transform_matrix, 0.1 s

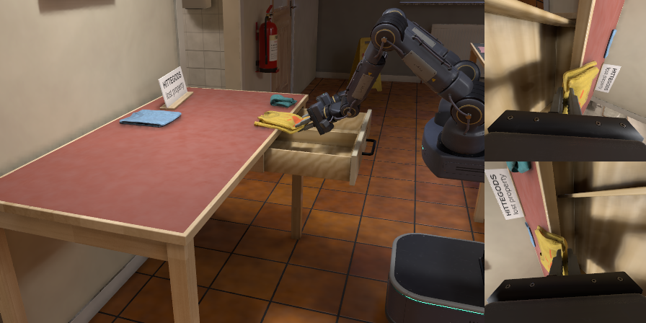R 626 -45 806, 85 18 -50, -50 -1 -86, 8. L 627 69 806, 85 -17 -50, 51 0 86, 8. Base. Camera 261 1709 1364, 32 -87 -38, -94 -34 -2
right matrix: 0.155 -0.503 0.850 0.626 -0.984 -0.005 0.177 -0.045 -0.084 -0.864 -0.496 0.806; gripper: 0.008
left matrix: 0.148 0.505 0.850 0.627 0.985 0.003 -0.173 0.069 -0.090 0.863 -0.497 0.806; gripper: 0.008
base: 0.000 0.000 0.000

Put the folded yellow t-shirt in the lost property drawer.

right matrix: 0.154 -0.519 0.841 0.613 -0.984 -0.005 0.177 -0.046 -0.087 -0.855 -0.511 0.803; gripper: 0.006
left matrix: 0.147 0.521 0.841 0.614 0.985 0.003 -0.173 0.069 -0.093 0.854 -0.512 0.803; gripper: 0.006
